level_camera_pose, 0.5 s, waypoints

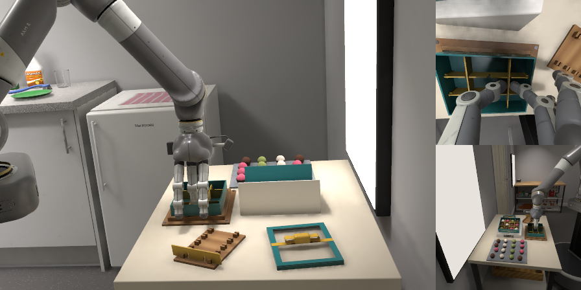R -93 472 1147, -1 100 -10, -11 -10 -99, 5, tips 0 -16 176, 30 97 176, 0 13 178, -30 96 176. Base. Camera 515, -2 28 96, 100 9 0
R477618537499600490489490401005t500500500i500500500m500500500r500500500 B500500500

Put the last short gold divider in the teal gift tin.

R477612534499600490488490401008i500520488m500502500r500521487
